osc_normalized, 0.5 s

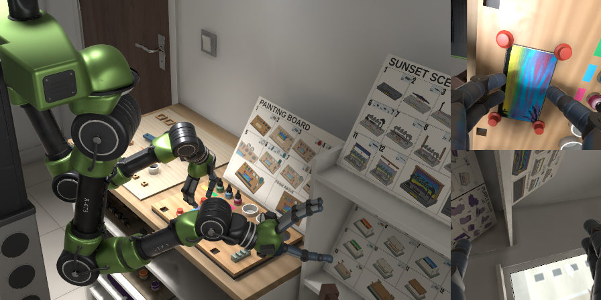R 397 -550 1130, 68 -69 24, -17 17 97, 126, tips 0 -75 146, 12 74 147, -12 74 147. L 461 -36 911, -3 1 -100, 99 11 -3, 47, tips 0 32 146, 12 -31 147, -12 -32 146. Base. Camera -433 -1213 1952, 55 66 -51, 77 -64 1

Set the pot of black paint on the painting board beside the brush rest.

[0.001, 0.002, 0.001, 0.000, 0.000, 0.000, -1.00, 0.000, 0.000, 0.000, 0.000, 0.000, 0.000, 0.000, 0.000, 0.000, 0.090, 0.733, 0.004, -0.018, 0.004, 0.249, 0.26, 0.000, 0.000, 0.000, 0.000, 0.000, 0.000, 0.000, 0.000, 0.000, 0.000, 0.000, 0.000]
